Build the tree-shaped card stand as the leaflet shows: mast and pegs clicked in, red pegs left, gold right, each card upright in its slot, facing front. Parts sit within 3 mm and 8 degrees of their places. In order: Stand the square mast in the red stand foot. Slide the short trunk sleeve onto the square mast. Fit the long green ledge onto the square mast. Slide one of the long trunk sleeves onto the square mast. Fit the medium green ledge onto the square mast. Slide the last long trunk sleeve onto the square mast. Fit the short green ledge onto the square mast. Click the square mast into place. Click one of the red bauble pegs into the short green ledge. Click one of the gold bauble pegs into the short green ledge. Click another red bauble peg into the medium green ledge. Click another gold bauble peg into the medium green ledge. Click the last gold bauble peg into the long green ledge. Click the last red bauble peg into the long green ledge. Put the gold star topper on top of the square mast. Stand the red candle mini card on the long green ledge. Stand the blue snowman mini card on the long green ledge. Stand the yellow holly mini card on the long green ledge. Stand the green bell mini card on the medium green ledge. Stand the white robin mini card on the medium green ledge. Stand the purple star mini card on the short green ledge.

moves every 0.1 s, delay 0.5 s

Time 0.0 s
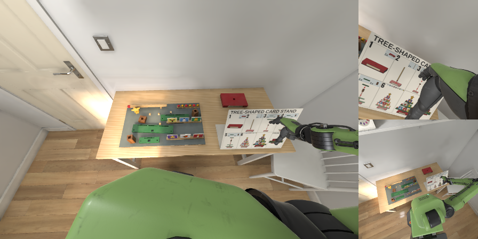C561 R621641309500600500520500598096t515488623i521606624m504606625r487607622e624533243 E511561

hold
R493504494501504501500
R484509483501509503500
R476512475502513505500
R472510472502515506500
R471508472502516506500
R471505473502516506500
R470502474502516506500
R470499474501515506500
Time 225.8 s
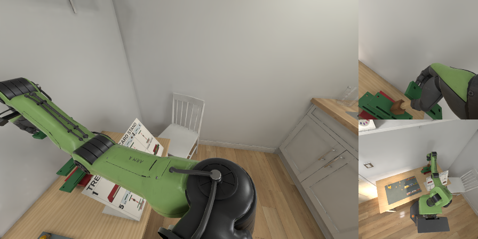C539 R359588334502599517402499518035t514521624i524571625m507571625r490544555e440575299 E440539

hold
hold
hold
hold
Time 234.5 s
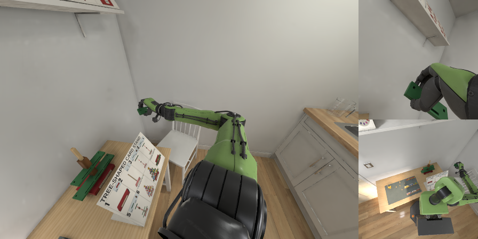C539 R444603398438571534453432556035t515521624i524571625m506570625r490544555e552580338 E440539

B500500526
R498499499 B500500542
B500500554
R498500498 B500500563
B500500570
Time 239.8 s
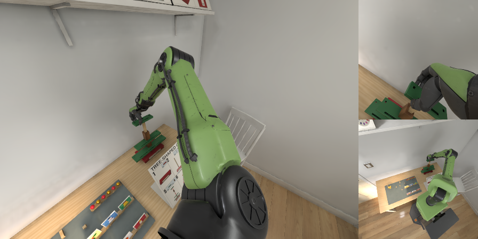C539 R433621392495600502420495560035t515521624i523572625m506571625r490544555e496525342 E440539

R499508500500501498500
R499511500500501498500
R499512500500501498500t500518496i500494499
R499510500501501499500t500517496
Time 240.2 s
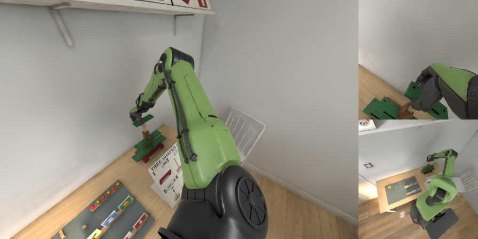C539 R433623392496600504420494560035t515521624i523572625m506571625r490544555e496526342 E440539

R500505500
R500501499i500495499
R500500500500500500500
hold
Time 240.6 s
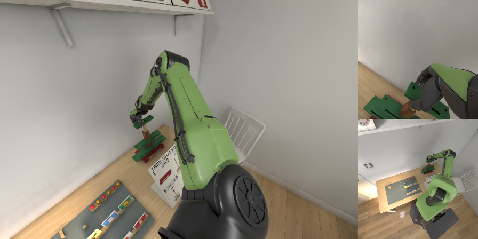C539 R433627392499600504421497561035t515521624i523571625m506571625r490544555e492528342 E440539

hold
hold
R501488499499499502500
R502478499499498504500
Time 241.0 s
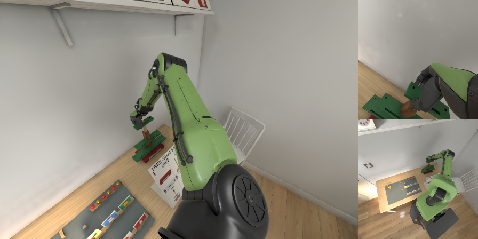C539 R433628392499600505421496562035t515521624i524571625m506571625r490544555e491529342 E440539

R502480500499498503500
R502490500
R500497500
R499499500500500500500
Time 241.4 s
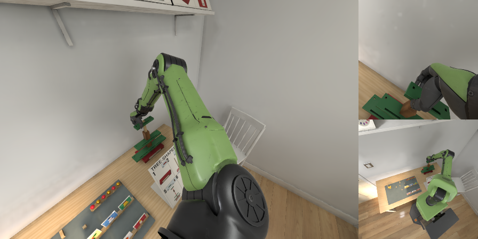C539 R433627392498600504421496561035t515521624i524571625m506571625r490544555e493528342 E440539

hold
hold
hold
R500494500500499501500
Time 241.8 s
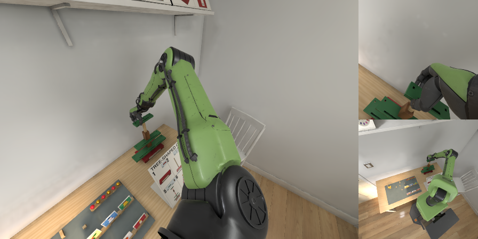C539 R433621392495600503420494560035t515521624i524571625m506571625r490544555e497526342 E440539

R500487500500498502500
R500480500499498504500
R501476500497498504500
R501475500494499504500
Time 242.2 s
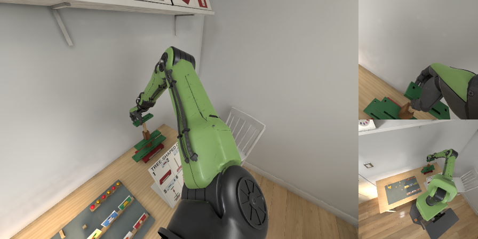C539 R433621392495600503420494560035t515521624i524571625m506571625r490544555e497526342 E440539

R500477501493500503500
R499486501495500502500
hold
hold
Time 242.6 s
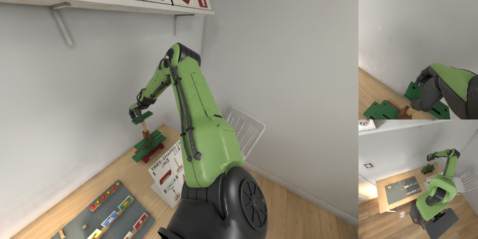C539 R433614392490600501419492557035t515521624i524571625m506571625r490544555e502523342 E440539

hold
hold
R500505499e499505500
R499512499e499512500
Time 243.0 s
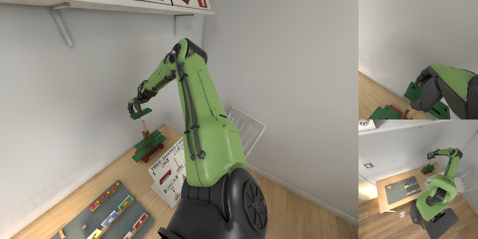C539 R433607392487599494419493558035t515521624i524571625m506571625r490544555e505521342 E440539

R499516500e499517500
R499515501e499515500
R500508501
hold
hold
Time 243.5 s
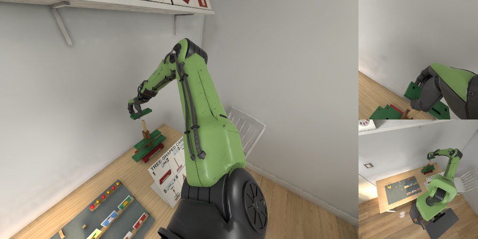C539 R433607392487599494419493558035t515521624i524571625m506571625r490544555e505521342 E440539

hold
hold
R500504500500501499500
R500508500
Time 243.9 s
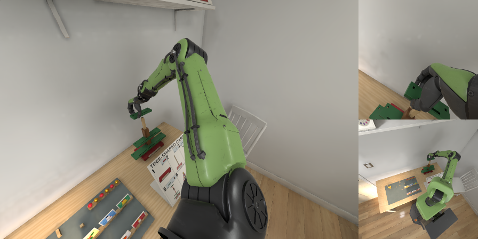C539 R433607392487599494419493558035t515521624i524571625m506571625r490544555e505521342 E440539

R500511499501501498500
R499512499501501498500
R498512499501502498500
R498509500
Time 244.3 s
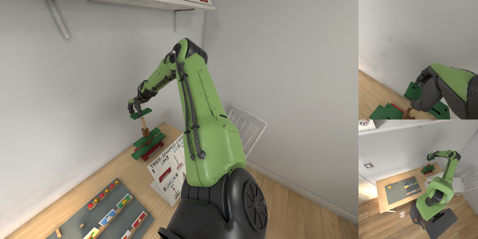C539 R433608392487599494419493558035t515521624i524571625m506571625r490544555e505521342 E440539

R499505500501501499500
hold
hold
hold
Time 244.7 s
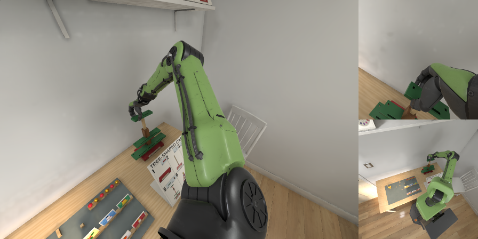C539 R433613392490599495420495560035t515521624i524571625m506571625r490544555e502523342 E440539

R501501500
R501502500
R500504500501500499500
R500505500
R499505500t501517496
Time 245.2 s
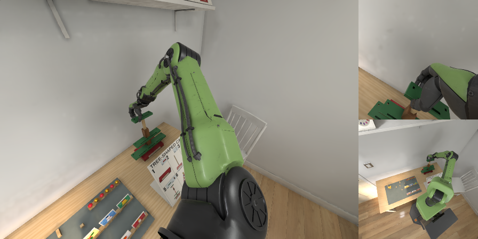C539 R433614392491599496421495561035t515521624i524571625m506571625r490544555e501523342 E440539

R499505500500501499500
R499507500501501499500
R499508500501501498500
hold
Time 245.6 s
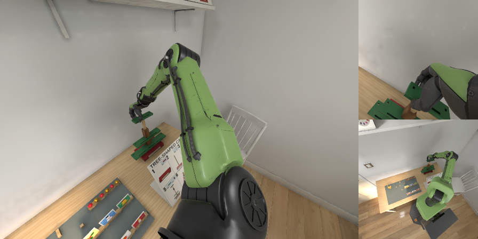C539 R433616393492600497421495561035t515521624i524571625m506571625r490544555e500524342 E440539

hold
R500500499
hold
hold
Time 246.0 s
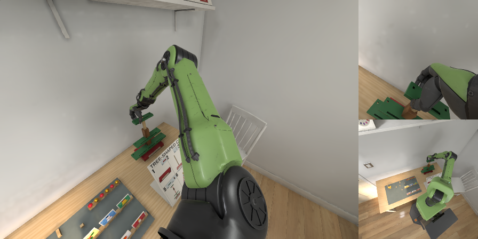C539 R433619393493600498421496562035t515521624i524571625m506571625r490544555e498525342 E440539

R500500500
hold
R500501500
R500507500e501507500
R500515500e501516500
